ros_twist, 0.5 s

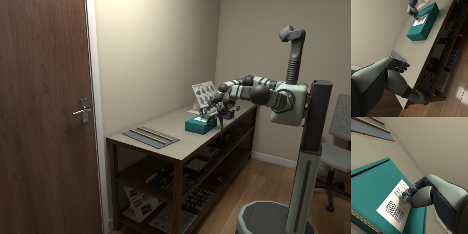R 642 -106 882, 12 -1 -99, 99 -6 12, 0, tips 12 33 104, 18 40 105, 4 41 105, -10 42 102. L 408 252 946, -1 0 -100, -90 43 1, 81, tips 12 11 103, 18 -89 104, 3 -89 105, -11 -90 102. Base. Camera -22 1562 1413, 45 -84 -29, -88 -48 2

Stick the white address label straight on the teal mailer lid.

right_twist: {linear: {x: 0.010, y: 0.000, z: -0.030}, angular: {x: 0.02, y: 0.18, z: 0.00}}
right_gripper: {position: 0.000}
right_thumb: {thumb_x: 0.003, thumb_y: 0.015, thumb_z: -0.004}
right_index: {index_x: 0.000, index_y: -0.008, index_z: -0.005}
right_middle: {middle_x: 0.000, middle_y: -0.004, middle_z: -0.002}
right_ring: {ring_x: 0.000, ring_y: 0.000, ring_z: 0.000}
left_twist: {linear: {x: 0.000, y: 0.001, z: 0.000}, angular: {x: 0.00, y: 0.00, z: 0.00}}
left_gripper: {position: 0.081}
left_thumb: {thumb_x: 0.000, thumb_y: 0.000, thumb_z: 0.000}
left_index: {index_x: 0.000, index_y: 0.000, index_z: 0.000}
left_middle: {middle_x: 0.000, middle_y: 0.000, middle_z: 0.000}
left_ring: {ring_x: 0.000, ring_y: 0.000, ring_z: 0.000}
cmd_vel: {linear: {x: 0.000, y: 0.000}, angular: {z: 0.000}}
